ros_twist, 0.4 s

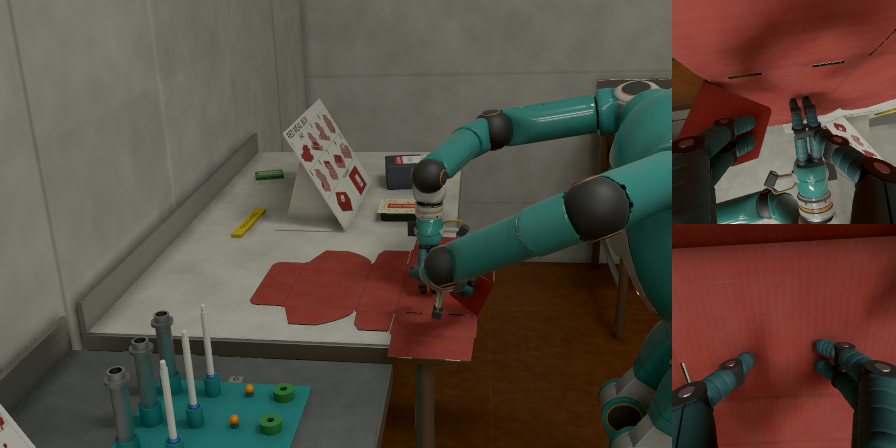R 524 47 819, -1 1 -100, 3 100 1, 60, tips 0 -39 146, 12 38 146, -12 38 147. L 492 169 870, 5 -85 -53, 98 -7 19, 59, tips 0 39 146, 12 -37 146, -12 -37 147. Base. Camera 435 1627 1548, 17 -92 -35, -99 -16 -5

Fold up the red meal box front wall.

right_twist: {linear: {x: 0.000, y: 0.000, z: 0.000}, angular: {x: 0.00, y: 0.00, z: 0.00}}
right_gripper: {position: 0.059}
right_thumb: {thumb_x: 0.000, thumb_y: 0.000, thumb_z: 0.000}
right_index: {index_x: 0.000, index_y: 0.000, index_z: 0.000}
right_middle: {middle_x: 0.000, middle_y: 0.000, middle_z: 0.000}
left_twist: {linear: {x: 0.001, y: -0.002, z: 0.001}, angular: {x: 0.00, y: 0.00, z: 0.00}}
left_gripper: {position: 0.059}
left_thumb: {thumb_x: 0.000, thumb_y: 0.000, thumb_z: 0.000}
left_index: {index_x: 0.000, index_y: 0.000, index_z: 0.000}
left_middle: {middle_x: 0.000, middle_y: 0.000, middle_z: 0.000}
cmd_vel: {linear: {x: 0.000, y: 0.000}, angular: {z: 0.000}}
